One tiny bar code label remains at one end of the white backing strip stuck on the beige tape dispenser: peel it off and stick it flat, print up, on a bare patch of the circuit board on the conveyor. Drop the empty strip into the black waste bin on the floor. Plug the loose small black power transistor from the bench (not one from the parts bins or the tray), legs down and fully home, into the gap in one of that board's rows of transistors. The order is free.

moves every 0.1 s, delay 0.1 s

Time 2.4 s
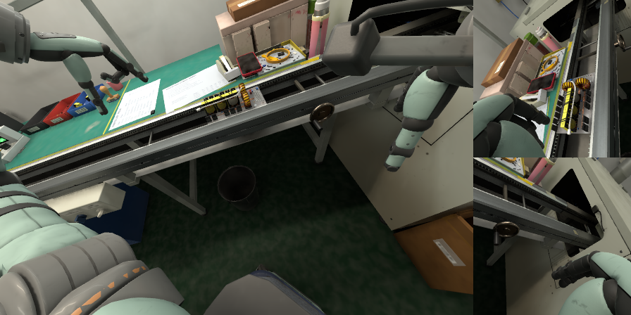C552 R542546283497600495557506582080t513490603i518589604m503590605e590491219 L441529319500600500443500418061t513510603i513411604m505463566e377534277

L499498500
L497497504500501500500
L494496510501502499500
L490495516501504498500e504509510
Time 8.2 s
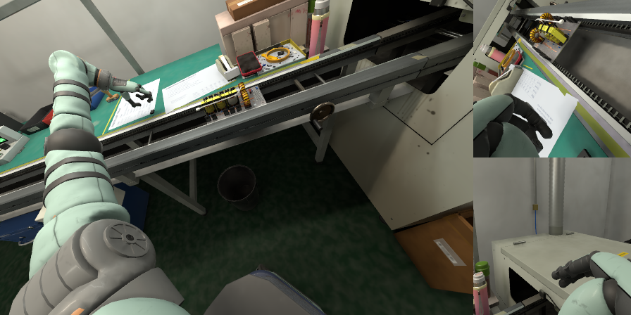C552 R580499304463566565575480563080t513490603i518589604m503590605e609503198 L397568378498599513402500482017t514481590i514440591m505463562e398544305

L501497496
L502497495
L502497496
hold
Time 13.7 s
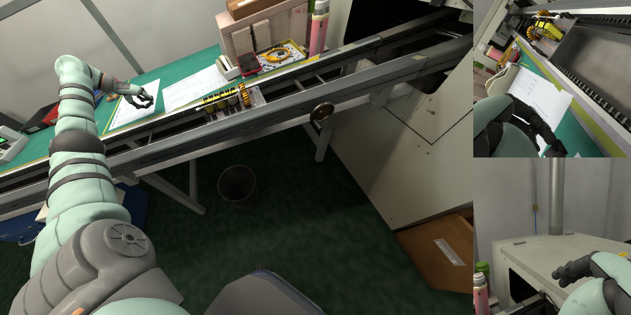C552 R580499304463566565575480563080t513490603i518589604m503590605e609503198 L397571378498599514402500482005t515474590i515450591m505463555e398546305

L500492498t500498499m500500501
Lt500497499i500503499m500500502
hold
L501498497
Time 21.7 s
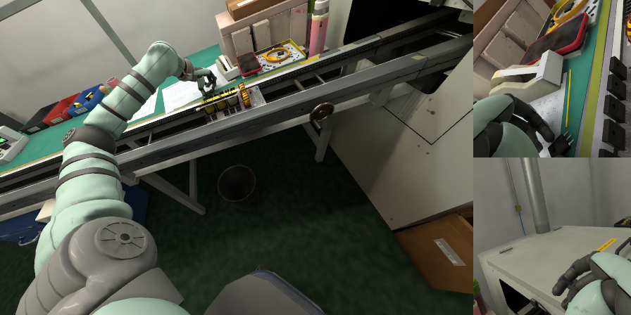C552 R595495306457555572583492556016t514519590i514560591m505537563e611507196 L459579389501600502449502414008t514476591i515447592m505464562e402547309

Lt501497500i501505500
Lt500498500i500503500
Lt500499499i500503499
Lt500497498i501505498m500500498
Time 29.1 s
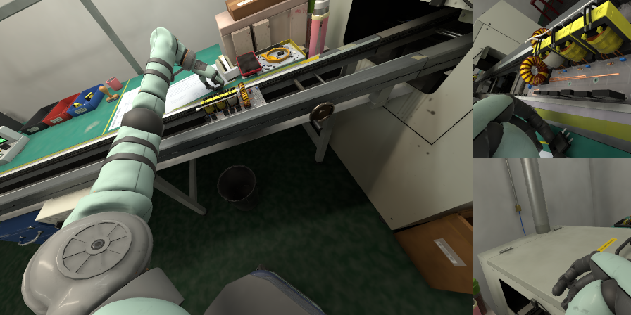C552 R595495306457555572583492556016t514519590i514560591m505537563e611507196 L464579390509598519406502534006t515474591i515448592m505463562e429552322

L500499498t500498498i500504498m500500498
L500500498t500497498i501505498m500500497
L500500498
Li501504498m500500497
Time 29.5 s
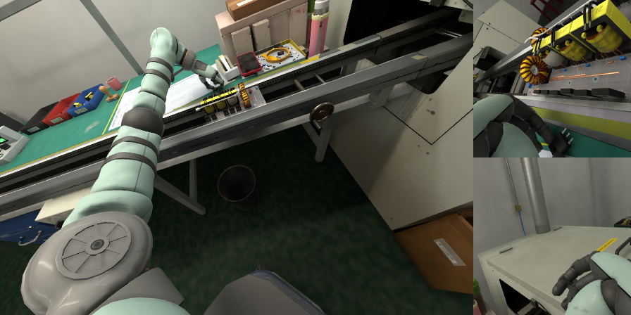C552 R595495306457555572583492556016t514519590i514560591m505537563e611507196 L465579390508598519406502534005t514474590i515450592m505463560e429552322

Li501504498
Lm500500497
hold
hold
L500497498m500500498
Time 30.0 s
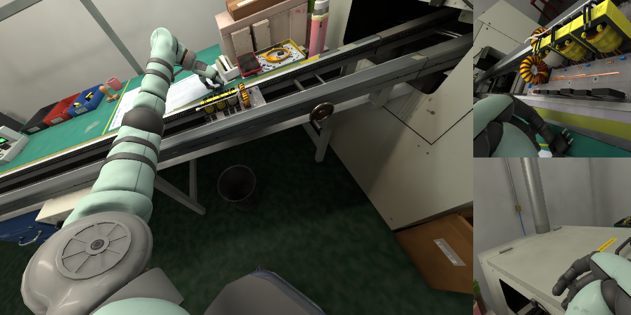C552 R595495306457555572583492556016t514519590i514560591m505537563e611507196 L465579390508598519406502534005t514474590i516450591m505463556e430552322

L500495498
L500493498
L500493498
L500494497
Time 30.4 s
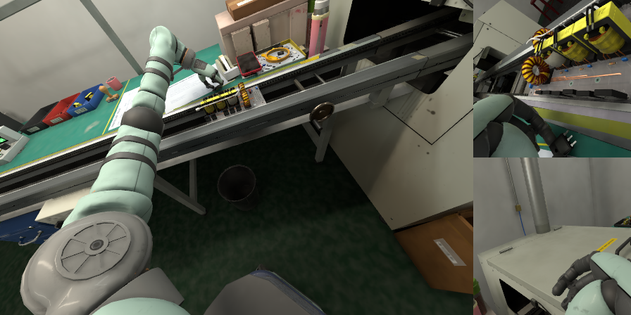C552 R595495306457555572583492556016t514519590i514560591m505537563e611507196 L464578390508598519406502534004t514474591i516451591m505463555e430551322

hold
hold
hold
L502498497503497503500
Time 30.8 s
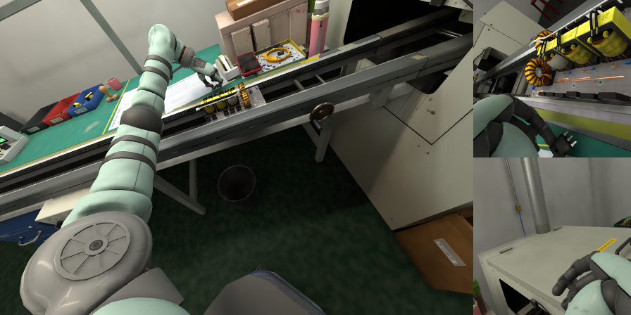C552 R595495306457555572583492556016t514519590i514560591m505537563e611507196 L464577390508598519406502534004t514474591i516451591m505463555e430551322

L505498496506494506500
L505498496507493507500
L505499496507493506500
L505500497506494505500
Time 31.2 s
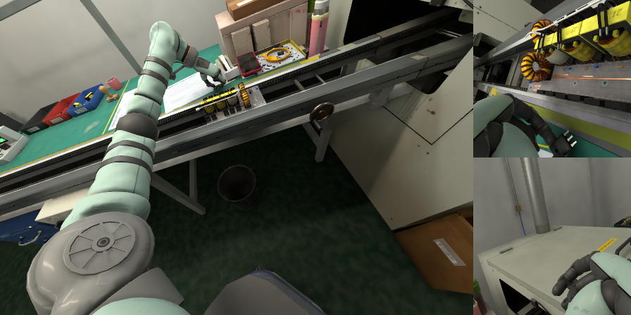C552 R595495306457555572583492556016t514519590i514560591m505537563e611507196 L466577389496596529403489524004t514474591i516451591m505463555e423554320

L504501497505495503500
hold
hold
hold
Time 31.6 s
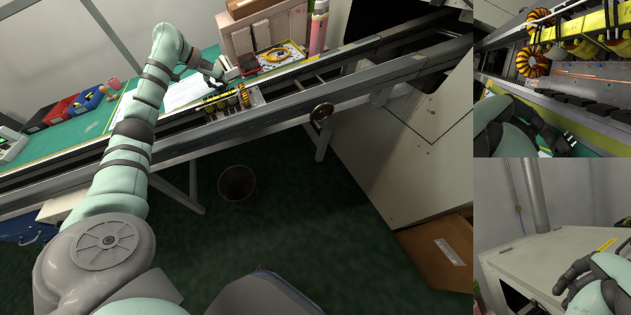C552 R595495306457555572583492556016t514519590i514560591m505537563e611507196 L467578389492594533403486519004t514474591i516451591m505463555e421555319

L500498498500500501500
Lt500499500i500501500
Lt500501500i500499500
L500498499t500502500i500498500
Lt500502500i500498500
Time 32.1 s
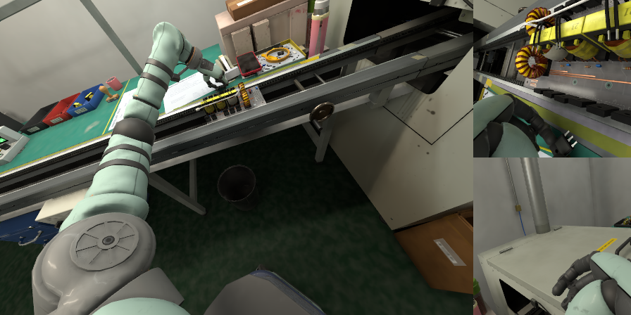C552 R595495306457555572583492556016t514519590i514560591m505537563e611507196 L467578389491594533403485519005t514475591i516451591m505463555e421555319

Lt500503500i500497500
Lt500503500i499494500m500500503
Lt500502500m500500505
Lm500500505
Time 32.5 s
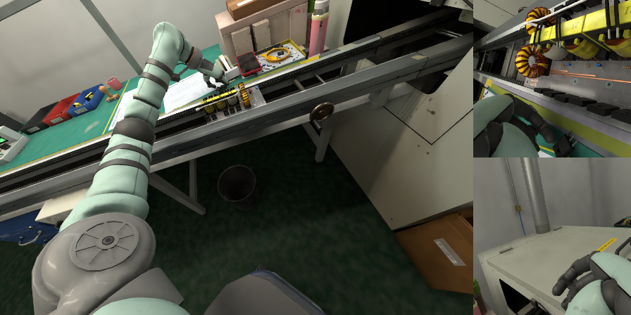C552 R595495306457555572583492556016t514519590i514560591m505537563e611507196 L467578389491594533403485519011t514478591i515446591m505463556e421555319

Li499498501m500500505
hold
hold
L500498498500501499500t500499500
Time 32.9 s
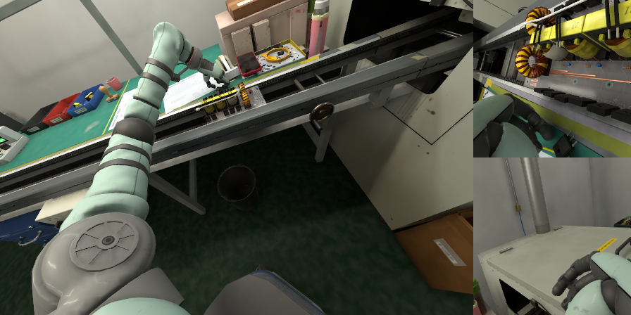C552 R595495306457555572583492556016t514519590i514560591m505537563e611507196 L467578389491594533403485519013t514479591i514443592m505464562e421555319

L500499499496505497500
L499500500492508494500
L500501499491510492500
L500500499492510493500
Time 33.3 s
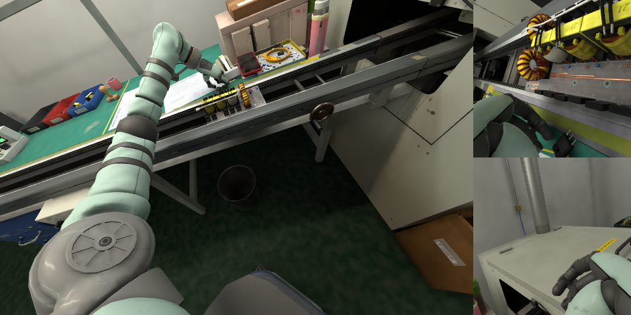C552 R595495306457555572583492556016t514519590i514560591m505537563e611507196 L467578389498596527404491526012t514478591i514443592m505464562e425555320

L501499498496506496500
L501499497499502499500
hold
hold
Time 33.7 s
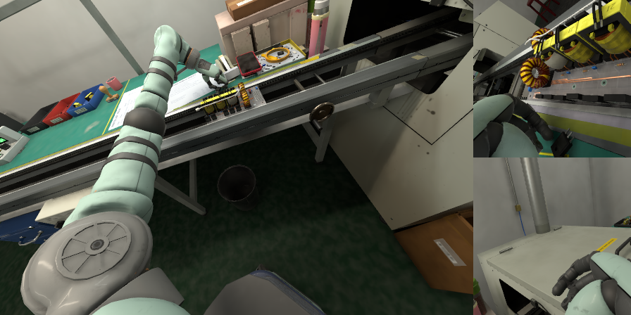C552 R595495306457555572583492556016t514519590i514560591m505537563e611507196 L468579389508598519407500536012t514478591i514443592m505464562e430553322

Lt500498500i500503500
L498499498t501495500i501505500
L497499498i501505500
Lt500497500i500505500
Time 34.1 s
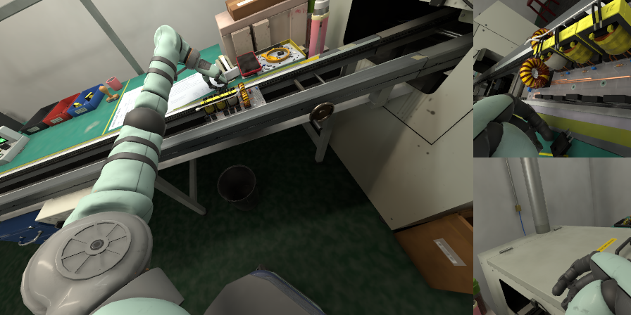C552 R595495306457554572583492556016t514519590i514560591m505537563e611507196 L467579389507598519407500536008t515475591i515446592m505464562e430553322

Li500505500
Lt500501499i500502499
Lt500498498i501504498m500500498
Lm500500497
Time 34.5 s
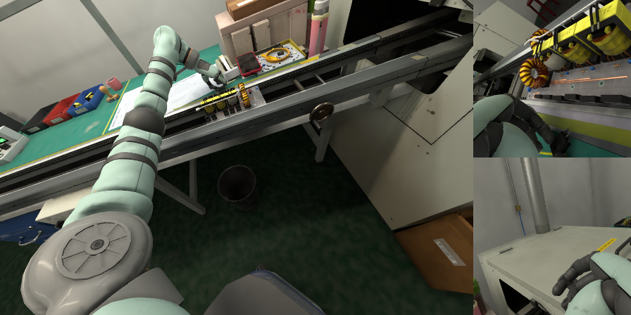C552 R595495306457554572583492556016t514519590i514560591m505537563e611507196 L467579389507598519407500536006t515475591i515449592m505464562e430553322

hold
Lt500497499i500504499m500500497
hold
Lm500500497
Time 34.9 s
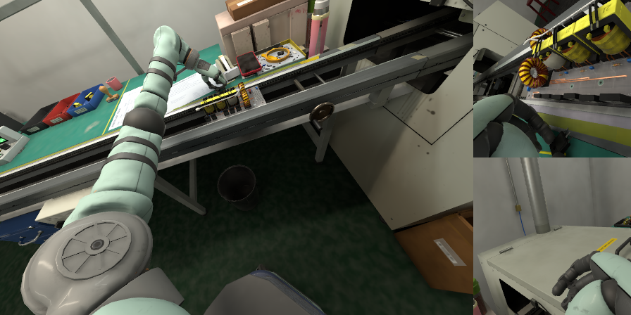C552 R595495306457555572583492556016t514519590i514560591m505537563e611507196 L467579389507598519407500536005t515474590i515450591m505463558e430553322

L500499498
L500498498
L500495498m500500498
L500491498
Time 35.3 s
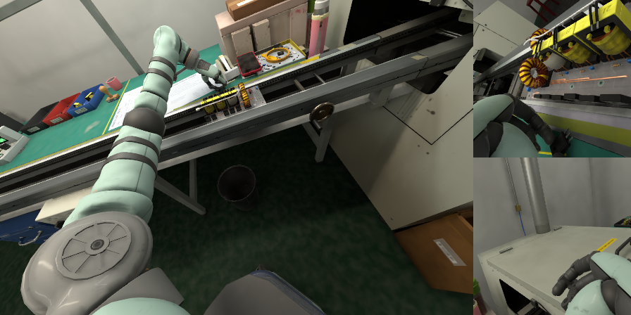C552 R595495306457555572583492556016t514519590i514560591m505537563e611507196 L467579389507598519407500536005t514474590i515450591m505463556e430552322

L500489498
L500489498t501496498i501504498m500499499
hold
hold
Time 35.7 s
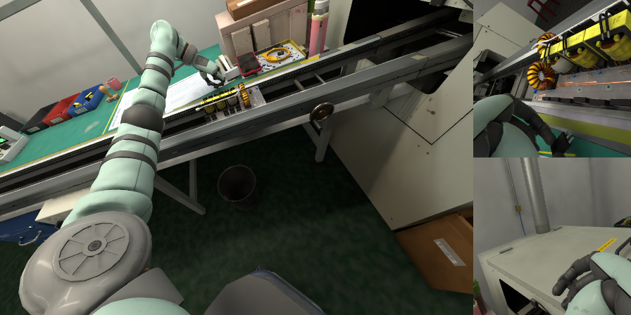C552 R595495306457554572583492556016t514519590i514560591m505537563e611507196 L467576389507598519407500536005t515474590i515450591m505463554e431550323

Lt500497500
L500497497t499499500i500503499m500500501
L500497497m500500502
L500498498500500499500
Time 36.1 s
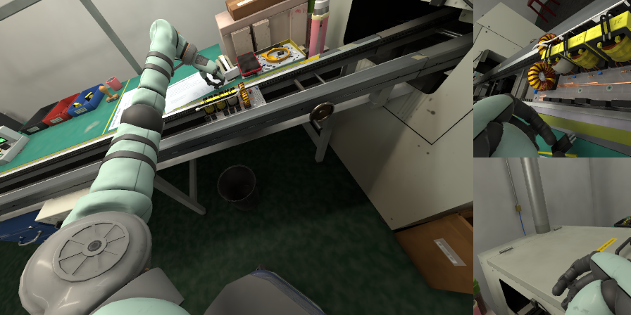C552 R595495306457555572583492556016t514519590i514560591m505537563e611507196 L467575389507598519407500536005t515474590i515450592m505463555e430550323

L498500498498499497500t500498500m500501502
L497501498496498496500
L496502498495497496500
L496502498496498496500
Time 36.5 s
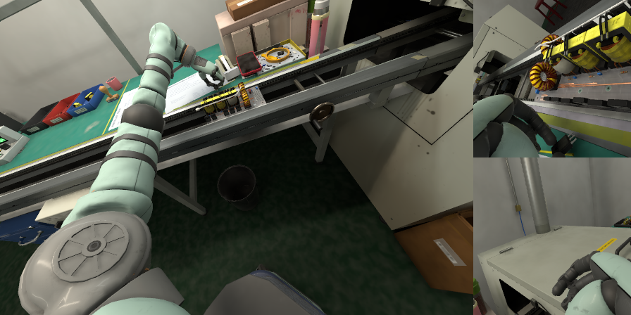C552 R595495306457555572583492556016t514519590i514560591m505537563e611507196 L466576389512598514406507533005t515474590i515450592m505464557e431550323

L497502497497498497500
L499502497
L499501498
hold
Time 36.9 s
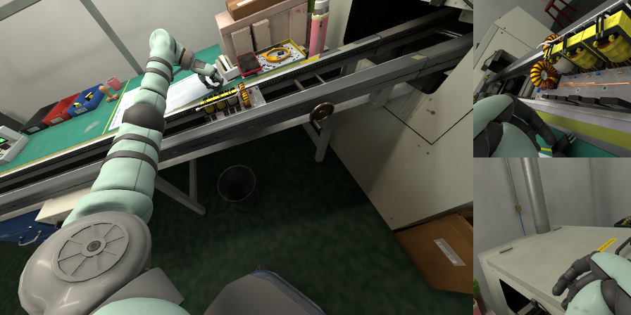C552 R595495306457555572583492556016t514519590i514560591m505537563e611507196 L465578389514598512405510531004t515474591i515450592m505464557e432550323

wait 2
L500498497
L500498497500500499500t500499500i500501499
Lt501500500i500501500
Lt500501500i500499500
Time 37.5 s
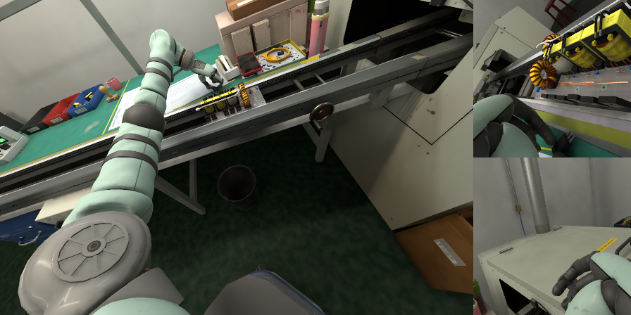C552 R595495306457555572583492556016t514519590i514560591m505537563e611507196 L465578389515598512406511531005t515474591i515450592m505464557e432551323

Lt500502500i500498500
Lt500503500i500497500
Lt499503500i499496500
Lt499503500i499495500m500500503
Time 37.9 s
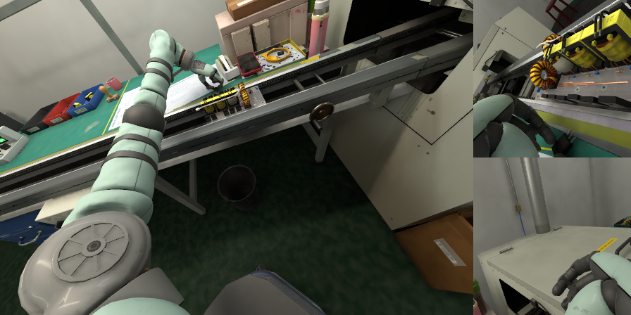C552 R595495306457555572583492556016t514519590i514560591m505537563e611507196 L465578389515598512406511531008t515476591i515448592m505464557e432551323

Lt499501500m500500504
Lm500500504
Lm500500503
hold
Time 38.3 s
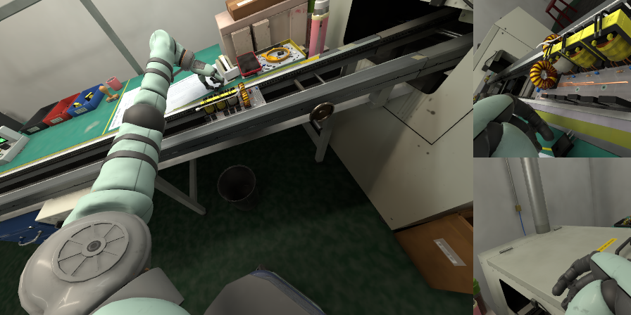C552 R595495306457555572583492556016t514519590i514560591m505537563e611507196 L465578389515598512406511531012t514478591i514443592m505464561e432551323

hold
L500498498502499502500
L500499498504498504500
L500500497505498505500
L501500497505498505500
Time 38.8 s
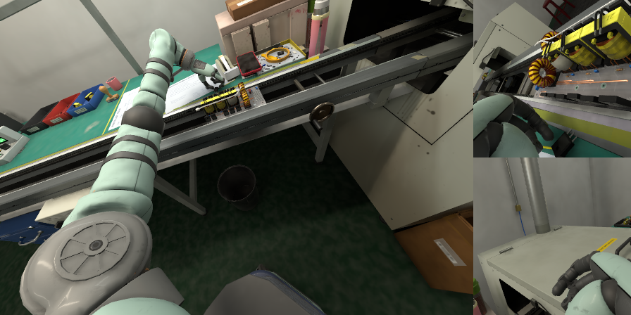C552 R595495306457555572583492556016t514519590i514560591m505537563e611507196 L465578389511598516405506530012t514478591i514443592m505464562e428553322

L501499498504498504500
hold
hold
hold
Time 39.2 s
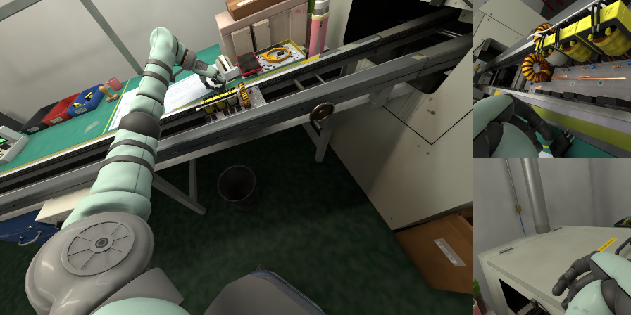C552 R595495306457555572583492556016t514519590i514560591m505537563e611507196 L465579389506598520404500528012t514478591i514443592m505464562e426554321

L500499498
L499500498
L499500498
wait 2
Lt501495500i501505500
hold
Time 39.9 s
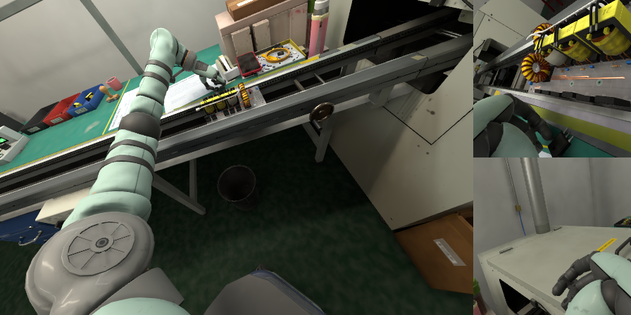C552 R595495306457554572583492556016t514519590i514560591m505537563e611507196 L465579389506598520404500528012t514478591i514443592m505464562e426554321

Li501505500
Li500505500
L499498498t500503500i500501500
Lt500499499i500503499m500500499
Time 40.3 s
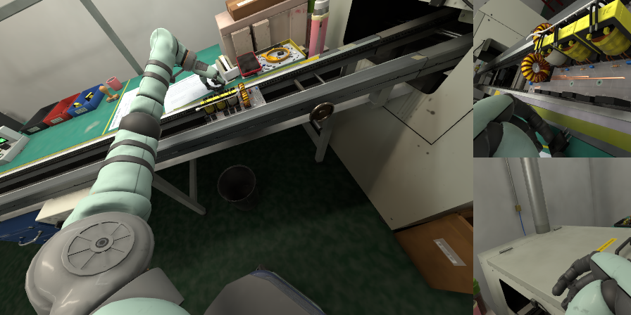C552 R595495306457554572583492556016t514519590i514560591m505537563e611507196 L465579389506598520404500528005t515474591i515448592m505464562e426554321

L500499499m500500497
hold
Lt500498499i500503499m500500497
Li500502499m500500498
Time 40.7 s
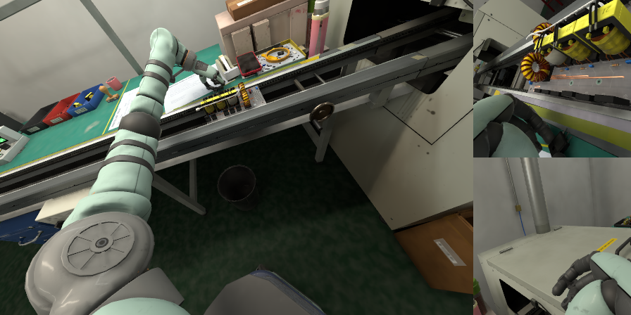C552 R595495306457555572583492556016t514519590i514560591m505537563e611507196 L465579389506598520404500528005t515474590i515449591m505464558e426554321

hold
Li500502500
hold
hold
L500493498
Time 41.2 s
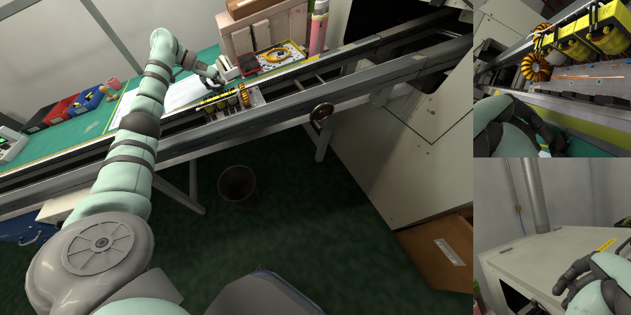C552 R595495306457555572583492556016t514519590i514560591m505537563e611507196 L465579389506598520404500528005t515475590i515449591m505464558e426554321

L500487498
L500485498
L500485498
L500490497
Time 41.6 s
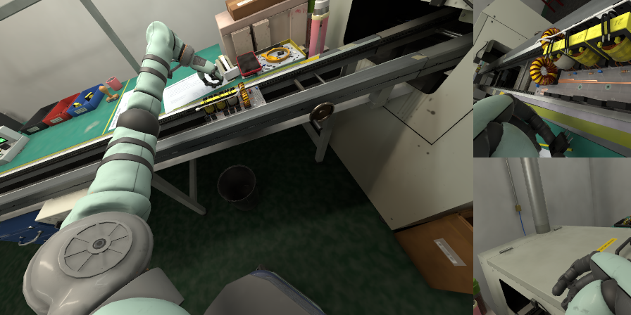C552 R595495306457555572583492556016t514519590i514560591m505537563e611507196 L465575389506598520404500528005t515474590i515449592m505464558e427552321

hold
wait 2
Rt500499501i499501502
Rt501495507i499507509
Rt500485513i498517513
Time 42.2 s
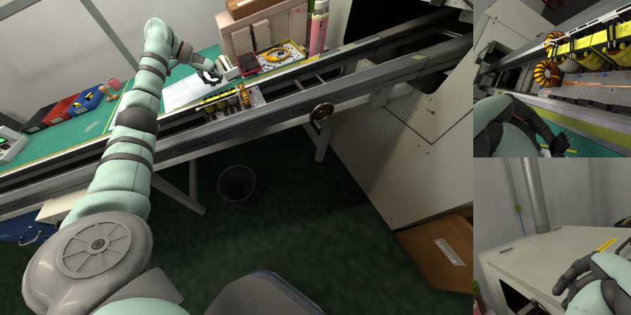C552 R595495306457555572583492556017t514519591i514561592m505537563e611507196 L465573389506598520404500528005t515474590i515449592m505464558e427551322

Rt500476512i499523510
Rt499477506i500519504
Rt499484501i501512500
Rt499492499
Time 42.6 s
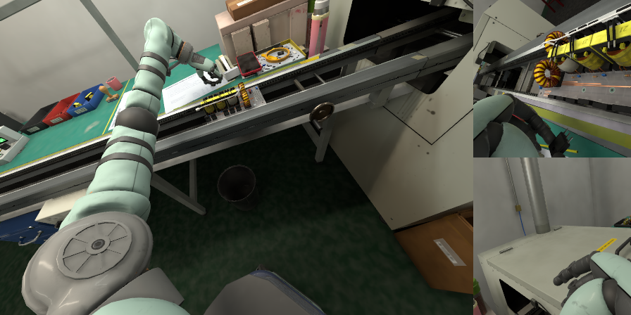C552 R595495306457555572583492556056t514493604i512587604m505537563e611507196 L465573389506598520404500528005t515474590i515449592m505464558e427551322

hold
hold
R493499501503495496500t500510501i500495501 L505482494497495499500
R486500503505489491500t500512501i500489501 L509466490493491498500
R482500504505486490500t500512501i500489501 L511461487492490497500
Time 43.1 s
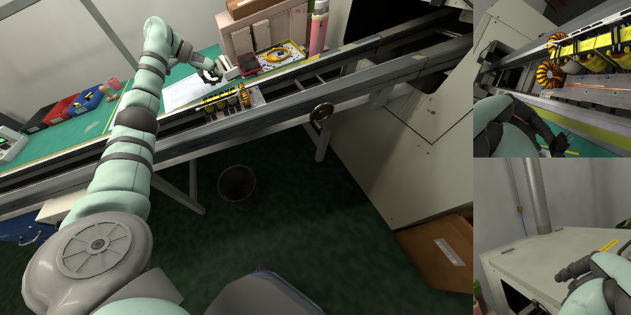C552 R592495307456555571579487560054t513494604i513586605m505537563e612508197 L466569388506598517403502523005t515474590i515449592m505464558e427548322

R479501505504486490500t500512500i500488500 L512462486492489497500
R475502507504486490500t500512500i500487500 L513465485491488497500
R472503509503485491500t500512500i500487500 L515469484490488497500
R470504510503485491500t500512500i500488500 L517475482490487496500
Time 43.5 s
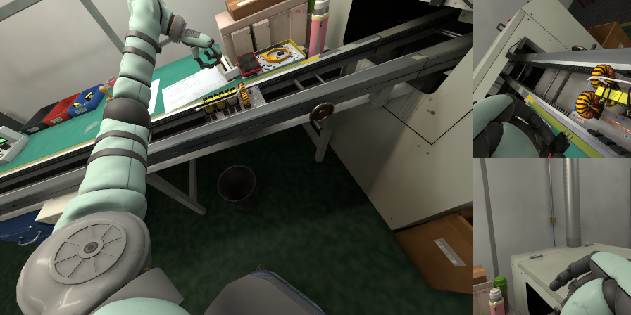C552 R582497310450558564561472574031t513509605i513570605m505537563e611510201 L472553382508600505400508505005t515474590i515449592m505464558e426542321

R468505510504485491500t500510500i500488500 L519481479490487496500
R465506510504485492500t500508500i500490500 L520484478489487496500t500497499i500503498m500499499
R463506511505486492500t500507500i500495500 L520484478489487496500
R462507512506486492500t500503500i500497500 L519485479490487496500
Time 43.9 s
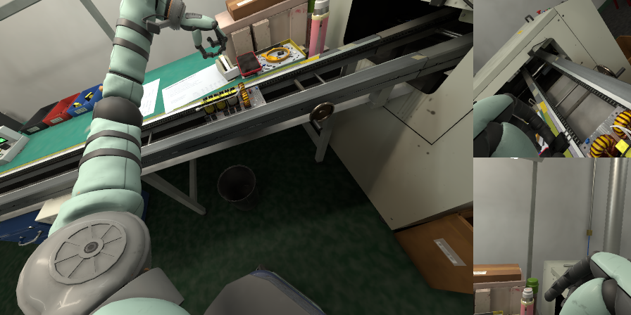C552 R569499315445562556541462583015t513519605i513557605m505537563e610511208 L480546374512599493402511486005t515474590i515449592m505464557e422541320

R462508512507486492500t500503499i500496499 L520485479490487496500m500500499
R462509512509487493500t501514496i502485496m500500498 L520484479490487496500
R463509512510488493500t500503499i500497499m500500499 L520484478490488496500
R464508512512489492500t501511497i502491497m500500498 L519484478490488496500
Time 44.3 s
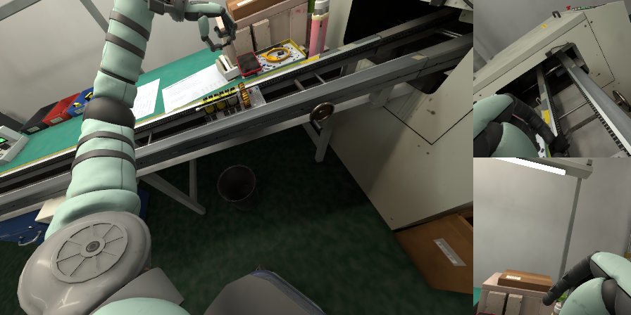C552 R550504322442563551516448584001t513529603i514547603m505537562e606516221 L490539364521596480408512462005t514474590i515450591m505463556e418539318

R465508511513490492500t499494502i499508502m500500501e489510522 L519484478489487496500
R466508510513491493500 L520485478489487496500
R468508509513492493500t499493502 L519484479490487497500
R471508509514493493500 L518485480490488497500
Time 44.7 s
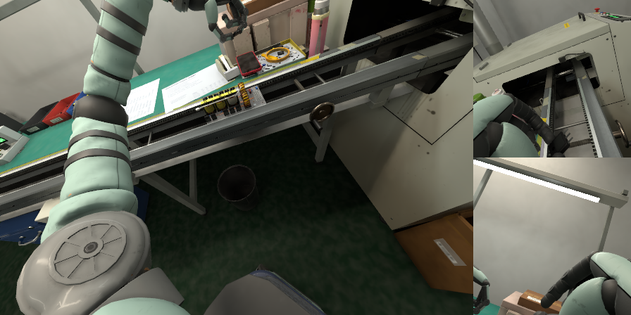C552 R537508327441561553498434575003t513528604i514551604m505537562e602518228 L498533355530591471417510445005t514474590i515450591m506463556e417536317

R472507508515494492500 L517487481491489497500
R473507507515494492500 L510491488495493498500
R474507507515495493500 L503495495
R476507507515496493500 Li500502500
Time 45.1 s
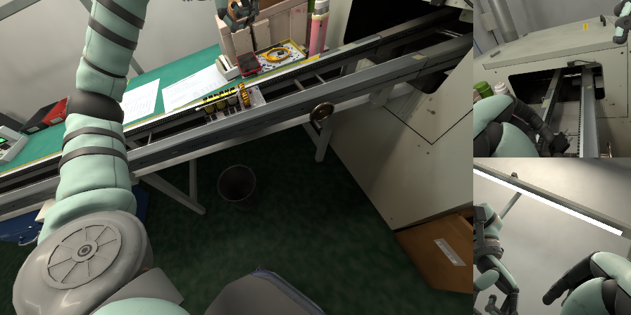C552 R524511332443556560482420558008t513525604i513554605m505537562e597524236 L504528348538586466427505432005t514474590i515450591m506463556e417534317

R478507507514496493500
R481510510509498495500 Lm500500501
R484513513
R487512513
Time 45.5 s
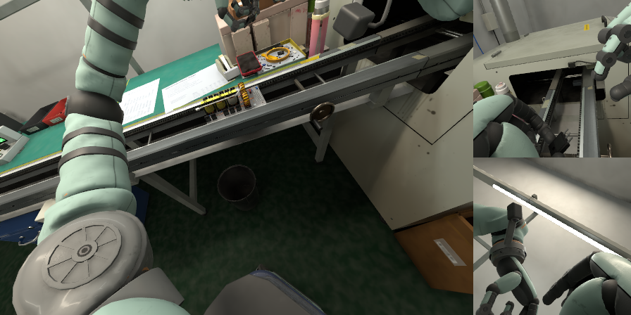C552 R514516338445550567471413541008t513525604i513554605m505537562e589533245 L505528348538586465427505432005t514474590i515449592m505463556e417534317

R490509509
R495504504
hold
hold
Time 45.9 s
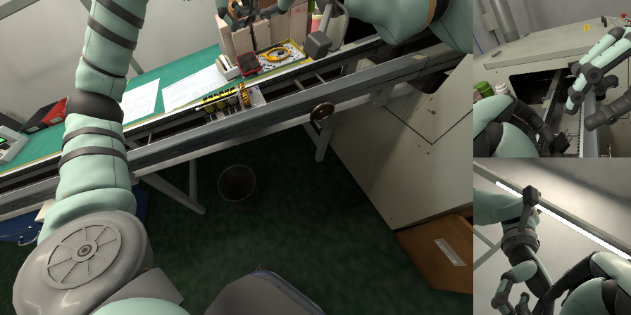C552 R510520342445550567471413541008t513525604i513554605m505537562e585535247 L505528348538586465427505432005t514474590i515449592m505463557e417533317

hold
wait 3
R499498497
R499498496
hold
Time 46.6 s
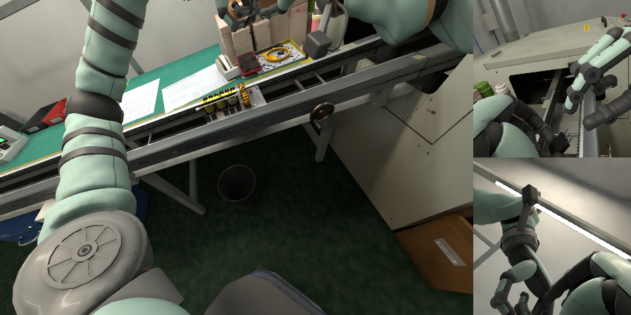C552 R510520342445550567471413541008t513525604i513554605m505537562e586535247 L505528348538586465427505432005t514474590i515449592m505463557e417534317

hold
hold
R496503501501500501500
R492506505503500501500
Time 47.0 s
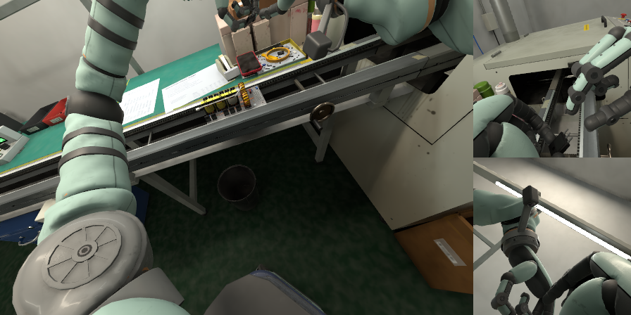C552 R510521342445549568472413540008t513525604i513554605m505537562e585537248 L505528348538586465427505432005t514474590i515449592m505463557e417534317

R492506505502500501500
R495504503
R496503502
R496503502501500500500
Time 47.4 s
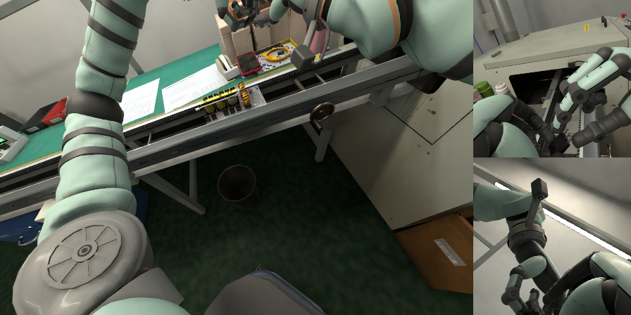C552 R507523345444547568473412539008t513525604i513554605m505537562e582540250 L505528348538586465427505432005t514474590i515449592m505463557e417534317

hold
hold
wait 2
Rt500505500i500496500
hold
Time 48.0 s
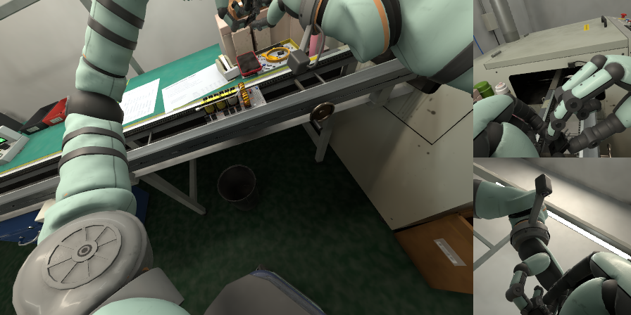C552 R506524345444547569472412538008t513525604i513554605m505537562e581541250 L505528348538586465427505432005t514474590i515449592m505463557e417534317

Rt500505500i500496500
Rt500505500i500496500
Rt500504500i500496500
Rt500505500i501495500
